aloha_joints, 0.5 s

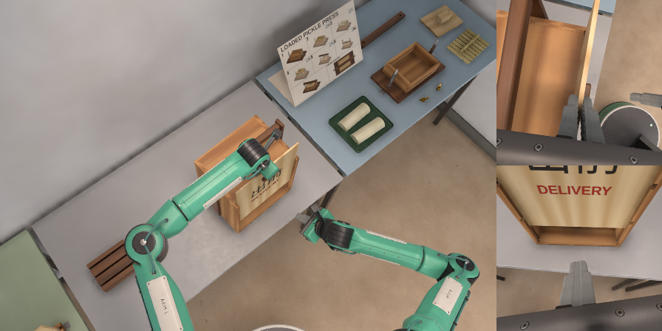R joints 41 50 -61 123 -145 59 27, 562 -143 249, 58 38 -72, 63 -77 10, 0. L joints 96 14 -92 76 -85 71 1, 694 -51 427, 17 -29 -94, -87 -49 0, 5. Torso joints 811. Base. Camera 146 138 1765, 39 -9 -92, -20 -98 1
[1.683, 0.244, -1.602, 1.323, -1.479, 1.244, 0.023, 0.05, 0.719, 0.866, -1.070, 2.143, -2.539, 1.028, 0.480, 0.00, 0.811, 0.000, 0.000, 0.000]

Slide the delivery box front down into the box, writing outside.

[1.587, 0.245, -1.651, 1.332, -1.554, 1.154, 0.032, 0.00, 0.718, 0.866, -1.070, 2.143, -2.539, 1.027, 0.480, 0.00, 0.811, 0.000, 0.000, 0.000]
